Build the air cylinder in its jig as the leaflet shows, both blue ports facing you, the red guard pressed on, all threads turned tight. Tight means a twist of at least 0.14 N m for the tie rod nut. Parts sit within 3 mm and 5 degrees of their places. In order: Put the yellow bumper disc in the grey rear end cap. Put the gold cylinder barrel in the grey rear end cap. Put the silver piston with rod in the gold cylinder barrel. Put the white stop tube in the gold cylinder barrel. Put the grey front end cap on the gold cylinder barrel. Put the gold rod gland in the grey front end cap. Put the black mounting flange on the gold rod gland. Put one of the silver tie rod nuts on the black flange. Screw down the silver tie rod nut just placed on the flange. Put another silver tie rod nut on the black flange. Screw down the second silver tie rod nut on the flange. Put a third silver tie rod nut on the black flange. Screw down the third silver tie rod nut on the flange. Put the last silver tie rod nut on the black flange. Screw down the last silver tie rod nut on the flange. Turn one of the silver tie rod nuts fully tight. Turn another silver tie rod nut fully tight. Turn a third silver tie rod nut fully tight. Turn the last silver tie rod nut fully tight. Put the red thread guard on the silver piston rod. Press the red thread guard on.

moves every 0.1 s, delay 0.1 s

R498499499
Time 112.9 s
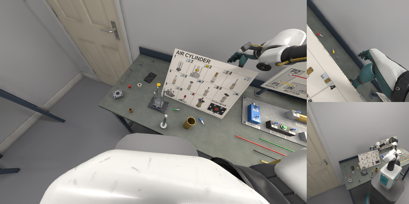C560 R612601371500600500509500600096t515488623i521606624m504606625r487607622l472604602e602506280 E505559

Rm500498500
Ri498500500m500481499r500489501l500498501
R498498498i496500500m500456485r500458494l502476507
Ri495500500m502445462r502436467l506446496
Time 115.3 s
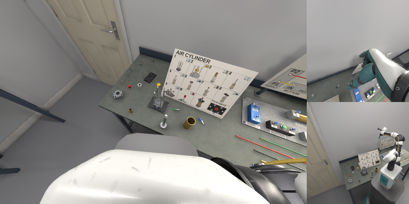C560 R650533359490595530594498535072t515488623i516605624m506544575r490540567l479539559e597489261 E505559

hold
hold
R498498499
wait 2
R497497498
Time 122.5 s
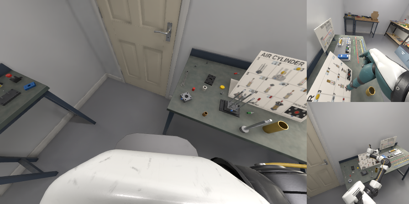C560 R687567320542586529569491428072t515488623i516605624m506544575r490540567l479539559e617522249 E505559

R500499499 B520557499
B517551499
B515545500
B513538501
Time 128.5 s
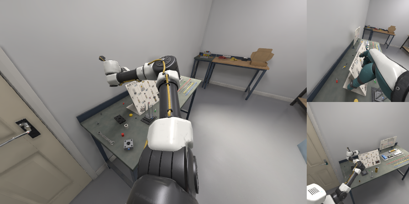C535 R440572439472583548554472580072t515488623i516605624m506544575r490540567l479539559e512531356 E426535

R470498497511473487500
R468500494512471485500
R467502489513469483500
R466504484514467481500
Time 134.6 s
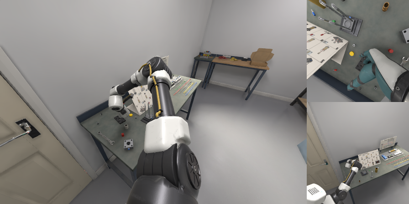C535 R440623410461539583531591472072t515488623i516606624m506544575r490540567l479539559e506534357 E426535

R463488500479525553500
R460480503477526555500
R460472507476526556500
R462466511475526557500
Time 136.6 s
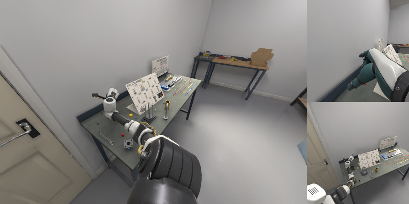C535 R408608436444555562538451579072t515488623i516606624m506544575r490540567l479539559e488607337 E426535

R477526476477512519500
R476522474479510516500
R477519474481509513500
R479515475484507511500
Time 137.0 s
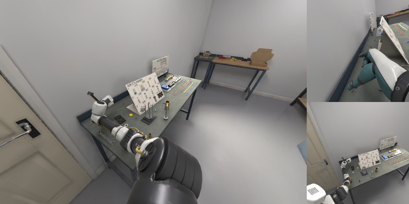C535 R398619427438557554559489580072t515488623i516605624m506544575r490540567l479539559e474609330 E426535

R481512477486506509500
R485509481489505507500
R488505484492503505500
R493503489495502503500
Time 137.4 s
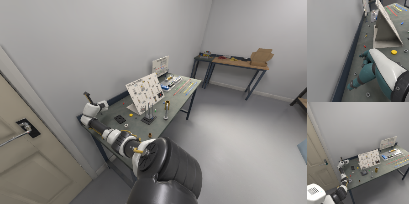C535 R391624419435559548566511575072t515488623i516605624m506544575r490540567l479539559e466607325 E426535

R497500493497501501500
hold
hold
R501498499
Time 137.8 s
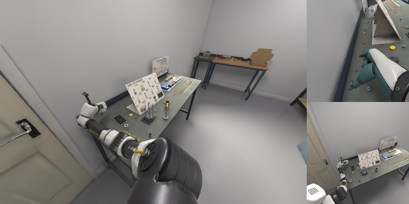C535 R389625417435560547566515573072t515488623i516605624m506544575r490540567l479539559e464607324 E426535

hold
Rt500504501i500496501
R505499499500501500500t500512501i500489501
R511501499500504499500t500511501i500488501
R523505500500508498500t500513500i500486500
R532508501500511497500t500512500i500487500
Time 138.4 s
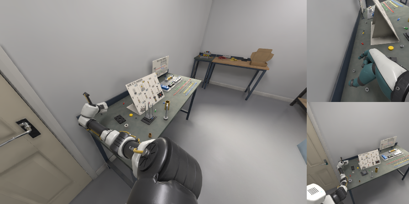C535 R392626417437560549569514571055t515499624i516594625m506544575r490540567l479539559e465608324 E426535

R541511501500514496500t500513500i500487500
R547513501500517496500t500508500i500498500
R550514502500518495500t500505500i500495500m500500499r500500499
R550514503500518495500
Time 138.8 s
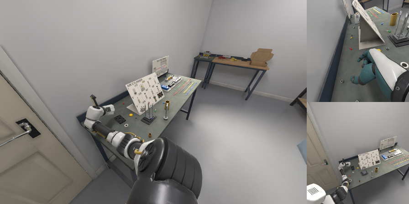C535 R409632418451563560582511556036t515512624i516582625m506544575r490540567l479539559e471612325 E426535

R549515503499518495500t500503500
R548515502498518496500t500503500i500497500
R549514503498518496500t500503500
R549514503498518495500i500496500
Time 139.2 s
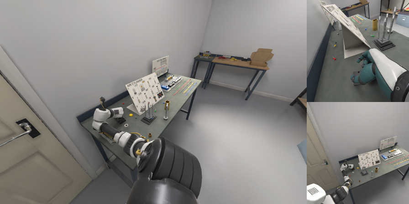C535 R429638420471567568594506534031t515515624i516577625m506544574r490540566l479539559e478614326 E426535

R545512503498516496500t500508499i500491499m500500498r500501498l500501498
R540512502498515496500t500502500i500498500m500499500r500501500l500501500
R529508501499511497500i500503500m500500501l500500501
R519505500499507498500t500497501r500500501
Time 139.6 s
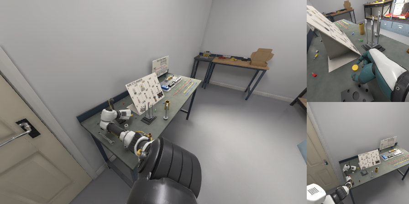C535 R448645422492570571599500511024t515519624i516574625m506543573r490541566l479539559e483614329 E426535

R509501499499504499500t500498500i499503500m500500501
hold
hold
hold
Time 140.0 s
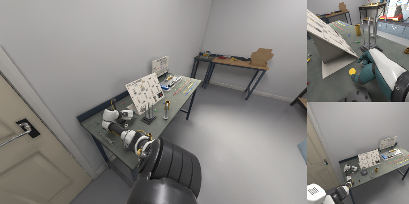C535 R450645422495571571600500508028t515517624i515576625m506543574r490540566l479539560e484613330 E426535

hold
R501498499
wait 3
R500502502
R499507505
R499514509500499501500
R498518512
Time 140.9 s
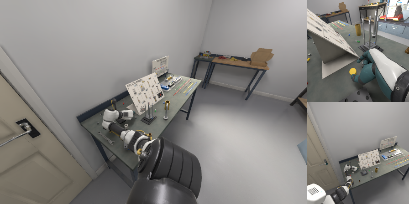C535 R450647423495571571600500508028t515517624i515576625m506543574r490540566l479539560e482613330 E426535

R499518510
R499513507
hold
R501500500
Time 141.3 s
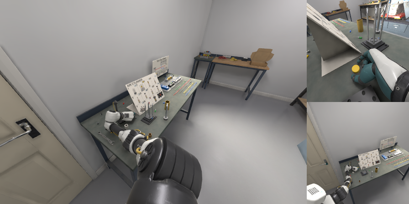C535 R449654427494571570600500509028t515517624i515576625m506543574r490540566l479539560e476610330 E426535

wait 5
R501497499
hold
hold
R501497498
hold
hold
Rt500505500i500496500
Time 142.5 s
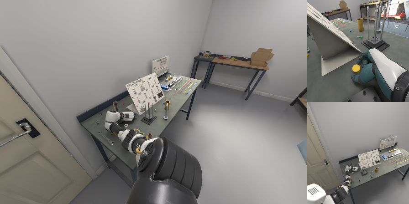C535 R449655428494571570600500509028t515517624i515576625m506543574r490540566l479539560e476610330 E426535

hold
Rt500505500i500496500
Rt500504500i500496500
Rt500504500i500496500
Ri500496500
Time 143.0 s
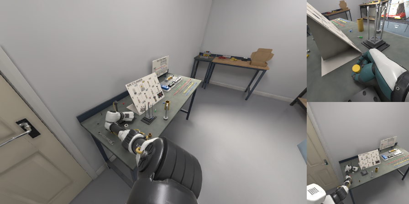C535 R449655428494571570600500509019t515523624i515572625m506543574r490540566l479539560e476610330 E426535

Rt500504500i500496500
Rt500504500i500496500
Rt500504500i500496500
Rt500501500i500498500
Rt500505498i501494498m500500498r500500498l500500499
Rt500510497i501489497m500500497r500500497l501500497
Rt501512497i502488497m500500497
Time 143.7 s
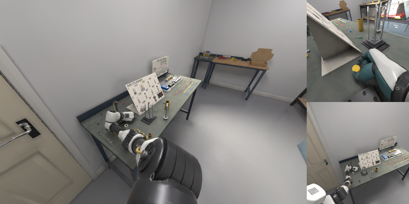C535 R449655428494571570600500509013t515527624i516567625m506543573r490540565l478539559e476610330 E426535

Rt500508498i500493498m500500497r500500497l501501497
Rt499503500i500498500m500500497r500500497l500500497
Rt499503500i500497500m500500497l500500498
Rt499504499i500496499m500500497r500501497l500501498
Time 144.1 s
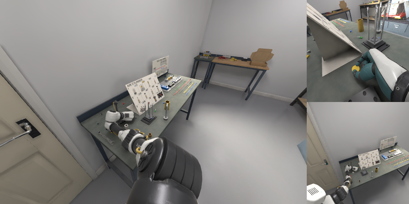C535 R449654428493570571600501509005t517533623i516562624m506543569r490540561l479539555e476610330 E426535

R501500499t499504499l500501499
R502497500t499500500i500501500m500500501r500501500l501500500
R502494501t498491501i499509501m500501503r500500503l500499504
R502494501t499485501i499514501m500501504r500500504
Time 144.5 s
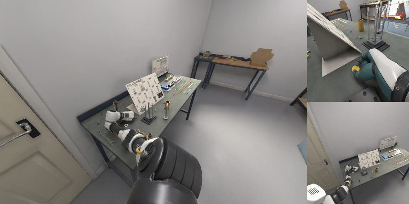C535 R450654428494571570600501509007t516531624i516563624m506543569r490541561l479540555e476609330 E426535

Ri499513501m500501504r500500504
Rm500500502l500500502
Rm500500502r500500502
Rm500499502
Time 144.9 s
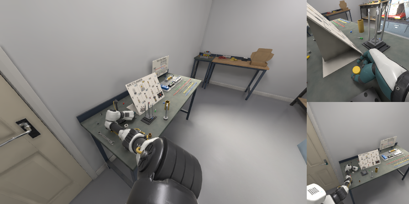C535 R450653429494571570600500509027t515518624i515576625m506544573r490541565l478539559e476609331 E426535

Rr500499501l501500501
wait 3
R501500498
R501503499
R501506499
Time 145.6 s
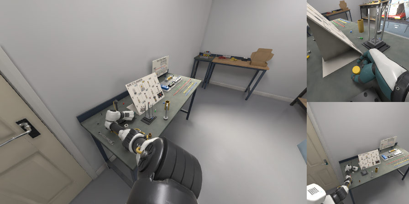C535 R450654429494571570600500509027t515517624i515576625m506543574r490540566l479539560e476609330 E426535

R500505499500501499500
R500502498
hold
hold
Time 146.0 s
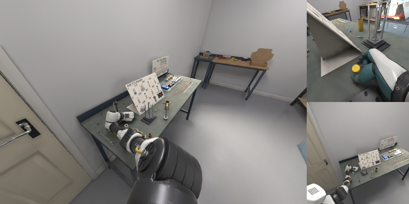C535 R450656429495571570600499508027t515517624i515576625m506543574r490540566l479539560e474608330 E426535

R502498499
hold
hold
Rt499505500i500495500
hold
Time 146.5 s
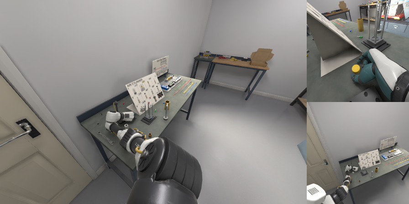C535 R450656429495571570600500508026t516518624i515575625m506543574r490540566l479539560e473608330 E426535

Ri500495500
Rt500504500i500495500
Rt500504500i500495500
Rt500504500i500495500
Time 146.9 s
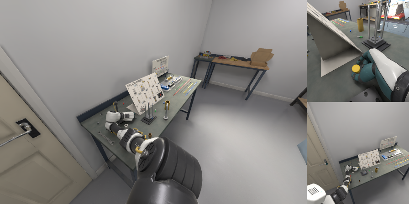C535 R450656429495571570600500508018t516523624i515569626m506543574r490540566l479539560e474608330 E426535

Rt499504500i500495500
Rt499502500i500497500
Rt499504499i500495499
Rt500509497i501491497m500500497r500500498l500500498
Rt501513497i502487496r500500497
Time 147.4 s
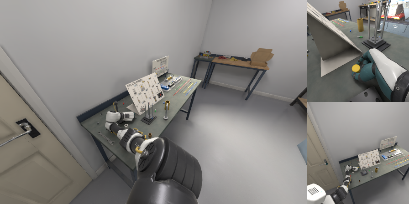C535 R450656429495571570600500508015t516525624i515566626m506543573r490540565l479539559e474608330 E426535

Rt500508498i501493498m500500497l501500497
Rt500506499i501495499m500500497r500500497
Rm500500497r500500497l500500498
Rm500500497l500500498
Rm500500497r500501497l500500498
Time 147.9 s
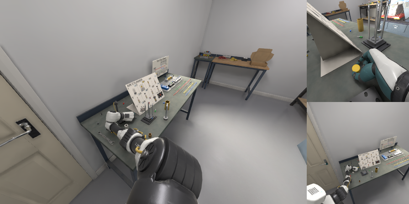C535 R450656429495571570600500508014t516525624i516566625m506543568r491540561l479539555e473608330 E426535

hold
R501497498
R501491498m500501499r499501499l500501499
R500484498
R495472495500497500500
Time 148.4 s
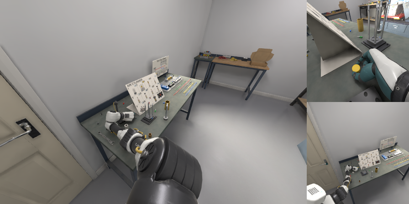C535 R450655429495571570600500508015t515525624i516566625m507544566r490541559l479540554e475608330 E426535

R489462489500493500500
R480458481499487499500
R473460475498483498500t501507498i500493498m500500499r500501499l500501499
R468463473499481498500t502509498i501491498r500501498
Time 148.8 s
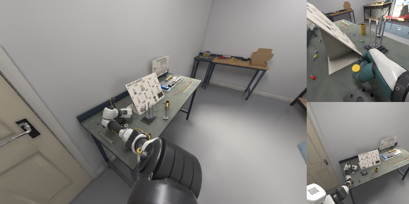C535 R445643425489571569599499517015t515525624i516566625m507544565r490541558l478540553e481611330 E426535

R467464473499480499500t501510498i501490497m500500498l500501498
R467464472499480499500t501511498i501489497
R467464472500480499500t500510498i501490497r500501499
R467464472500480500500t500509498i501492498m500501499
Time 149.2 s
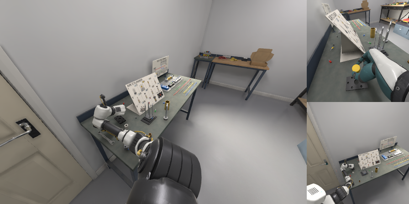C535 R430627413471573561589498545014t516526624i515566625m507544564r490542557l478542552e484615328 E426535

R467464473500480500500t501505499i501495499
R468465473500480501500m500500501r500500501
R469465473501480501500l501500501
R471467474501482501500t500506499m500499502r500499501
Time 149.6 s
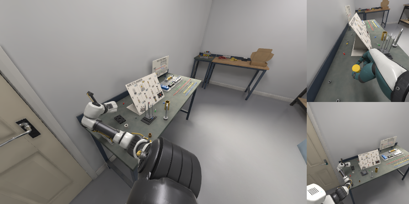C535 R416614402455573551573498568015t516525624i515566625m507545563r490543557l478542551e481616325 E426535

R473470476500483502500
R480477482500487502500
R487484488500491501500
hold
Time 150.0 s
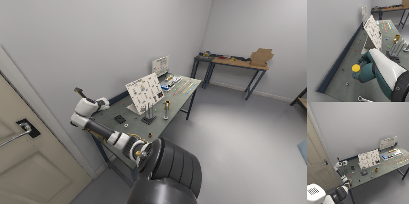C535 R407604395445572542559498581015t516525624i515566625m507544565r490542557l479541552e477616324 E426535

hold
R501498499
hold
hold
B499499497
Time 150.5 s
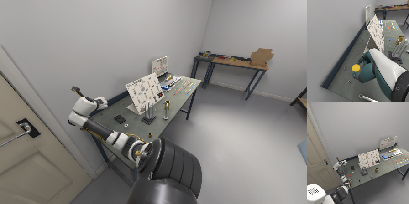C535 R405603393443572539556499583015t516525624i515566625m507544565r490542557l479541552e476615323 E426535

B497497486
B494494472
B491491457
B488489445
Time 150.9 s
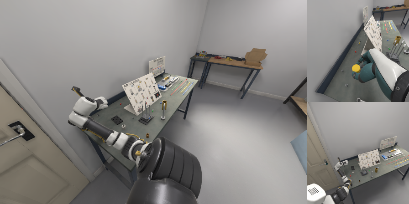C535 R405603394443572540556498583015t516525624i515566625m507544565r490542557l479541552e478615324 E426535

B486487437
B484486430
B483486428
B484486429
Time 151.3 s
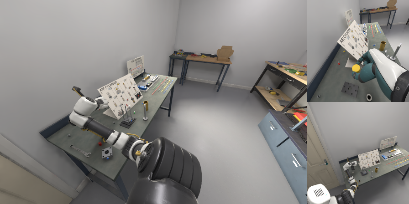C535 R405603393443572540556499583015t516525624i515566625m507544565r490542557l479541552e481615324 E426535

B485487434
B487488441
B489490450
B492493463
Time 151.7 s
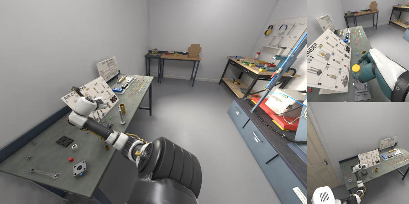C535 R405603393443572539556499583015t516526624i515566625m507544565r490542557l479541552e478615324 E426535

B495496479
hold
hold
hold
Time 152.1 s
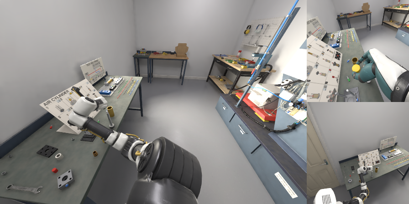C535 R404602393443572539556499583015t516526624i515566625m507544565r490542557l479541552e475615323 E425535

hold
hold
hold
hold
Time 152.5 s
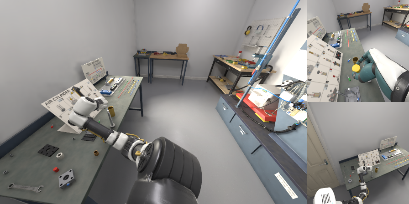C535 R405603393443572540556499583015t516526624i515566625m507544565r490542557l479541552e477615324 E426535

hold
hold
R497499497500498500500
R493499495500496500500
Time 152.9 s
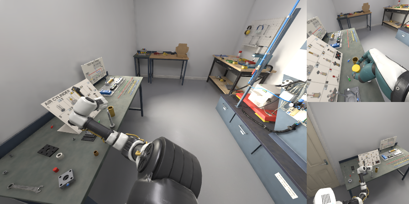C535 R404603393443572539555499583015t516526624i515566625m507544565r490542557l479541552e476615323 E426535

R485500490500492500500
R478501485501488501500
R474504478501484501500
R473506474501483501500
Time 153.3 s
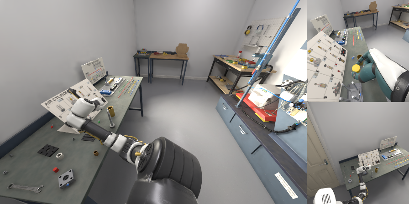C535 R398604389438572532545499589015t516526624i515566625m507544565r490542557l479541552e475616321 E426535

R476508475500484501500
R481510480500485501500
R488510486499489501500
R495508492499493501500
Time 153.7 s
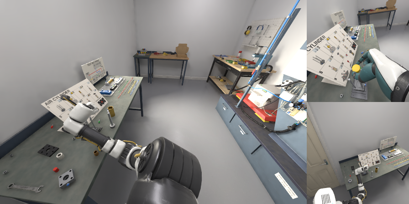C535 R388608380432571518525499597015t516526624i515566625m507544565r490542557l479541552e474619317 E426535

R499503496
hold
hold
hold
hold
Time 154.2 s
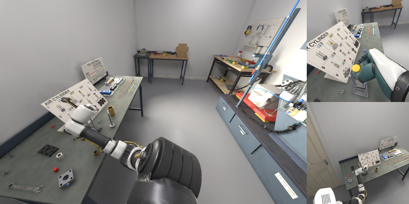C535 R387610379431571515521500598015t516526624i515566625m507544565r490542557l479541552e476620316 E426535

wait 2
R499504499501499500500
R498511499
R499524499500499500500
R500533499
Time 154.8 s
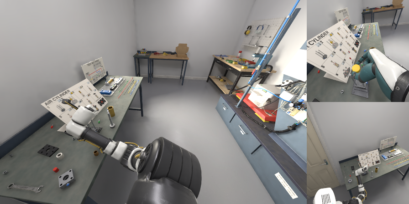C535 R387615379431571515520499598015t516526624i515566625m507544565r490542557l479541552e477621315 E426535

R501540498
R501542498
R501543498t501507498i501492498
R500542498t501508498i501491498m500501499r500501499
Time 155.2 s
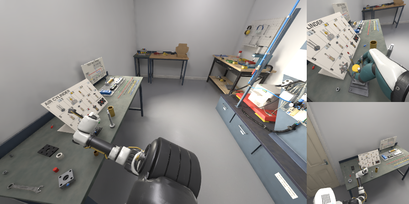C535 R387630379431571514520499598015t516526624i515567625m507544565r490542557l479541552e481624312 E426535

R501536498t501510498i501489497l500500499
R501529498t501511498i502488497m500501498
R501520498t501512497i502486496
R501514498t501513497r500500499
